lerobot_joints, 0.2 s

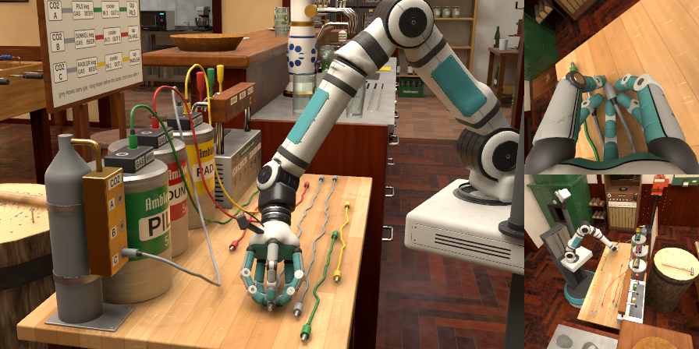R joints -47 33 114 73 47 46, 297 505 21, -37 62 -69, 35 -59 -72, 25, tips 0 -28 147, 21 -7 146, 10 12 143, -12 12 143, -21 -7 146. Torso joints 513. Base. Camera -281 1355 547, 56 -79 -27, -82 -58 0
{"j1.pos": -46.6, "j2.pos": 33.2, "j3.pos": 113.8, "j4.pos": 73.4, "j5.pos": 46.7, "j6.pos": 46.0, "grip.pos": 16, "thumb_x.pos": 0.0, "thumb_y.pos": -28.2, "thumb_z.pos": 147.4, "index_x.pos": 21.5, "index_y.pos": -6.8, "index_z.pos": 145.5, "middle_x.pos": 10.3, "middle_y.pos": 12.3, "middle_z.pos": 142.7, "ring_x.pos": -11.7, "ring_y.pos": 12.4, "ring_z.pos": 142.9, "little_x.pos": -20.6, "little_y.pos": -6.7, "little_z.pos": 145.6, "t1.pos": 512.7, "forward.pos": 0.0, "left.pos": 0.0, "turn_left.pos": 0.0}

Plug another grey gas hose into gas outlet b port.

{"j1.pos": -46.6, "j2.pos": 33.6, "j3.pos": 113.8, "j4.pos": 74.0, "j5.pos": 46.8, "j6.pos": 45.3, "grip.pos": 22, "thumb_x.pos": 0.0, "thumb_y.pos": -26.2, "thumb_z.pos": 146.8, "index_x.pos": 21.8, "index_y.pos": -7.0, "index_z.pos": 145.5, "middle_x.pos": 13.7, "middle_y.pos": 18.6, "middle_z.pos": 145.5, "ring_x.pos": -14.2, "ring_y.pos": 19.9, "ring_z.pos": 146.4, "little_x.pos": -21.0, "little_y.pos": -6.9, "little_z.pos": 145.6, "t1.pos": 512.4, "forward.pos": 0.0, "left.pos": -0.1, "turn_left.pos": 0.0}
